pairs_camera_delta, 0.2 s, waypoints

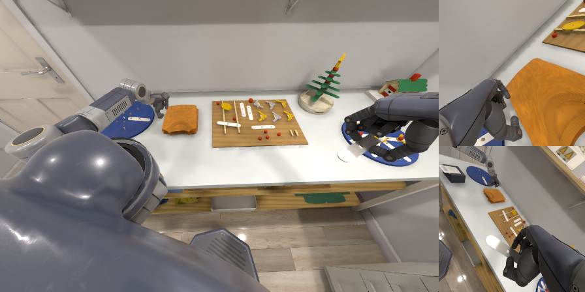R 283 0 291, -1 60 80, -47 -71 53, 10, tips 17 29 107, 18 63 108, 6 45 64, -10 42 58, -22 42 53. L -287 -174 772, 0 60 80, -13 80 -59, 26, tips 16 -19 106, 17 -75 108, 6 -44 74, -10 -40 66, -22 -39 59. Base. Head 32 53. Camera 584, 0 -60 -80

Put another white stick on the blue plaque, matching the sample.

R: position x=+0 y=+0 z=+0 grip=-10 thumb thumb_x=+0 thumb_y=+2 thumb_z=-2 index index_x=+1 index_y=-6 index_z=-3 middle middle_x=+0 middle_y=+0 middle_z=+0 ring ring_x=+0 ring_y=+0 ring_z=+0 little little_x=+0 little_y=+0 little_z=+0 | L: position x=+53 y=+4 z=-3 rotation rx=-0.1 ry=+0.3 rz=+0.4 grip=+1 thumb thumb_x=+0 thumb_y=+0 thumb_z=+0 index index_x=-1 index_y=-1 index_z=+0 middle middle_x=+0 middle_y=+0 middle_z=+0 ring ring_x=+0 ring_y=+0 ring_z=+0 little little_x=+0 little_y=+0 little_z=+0 | base forward=+0 left=+0 turn_left=+0.0
